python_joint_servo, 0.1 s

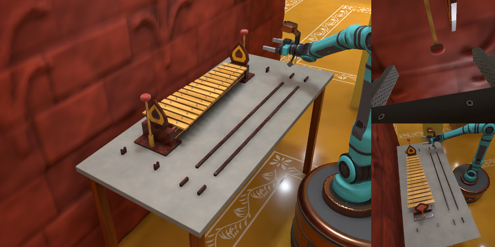R joints 70 -2 124 123 50 -135, 428 -603 982, 86 -51 1, 51 86 0, 110. Base. Camera 644 1367 1800, 11 -82 -56, -99 -10 -5
arm.servo_j([1.229, -0.027, 2.158, 2.144, 0.874, -2.354])
arm.gripper.move(0.110)
base.move(0.000, 0.000, 0.000)

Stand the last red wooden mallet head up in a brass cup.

arm.servo_j([1.250, -0.052, 2.166, 2.105, 0.874, -2.315])
